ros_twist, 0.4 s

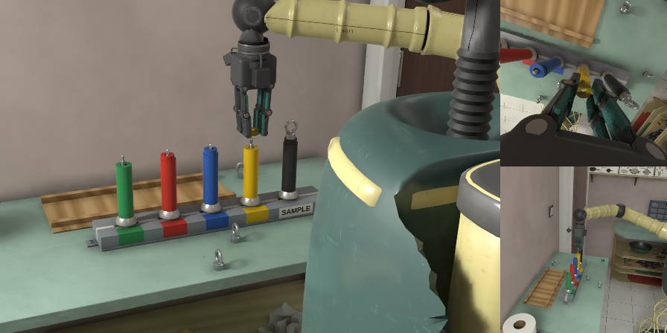R 775 -64 210, 0 0 -100, 0 -100 0, 23. Base. Camera -543 507 709, 85 -37 -38, -39 -92 2

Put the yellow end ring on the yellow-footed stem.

twist: {linear: {x: 0.000, y: 0.000, z: -0.045}, angular: {x: 0.00, y: 0.00, z: 0.02}}
gripper: {position: 0.000}
cmd_vel: {linear: {x: 0.000, y: 0.000}, angular: {z: 0.000}}
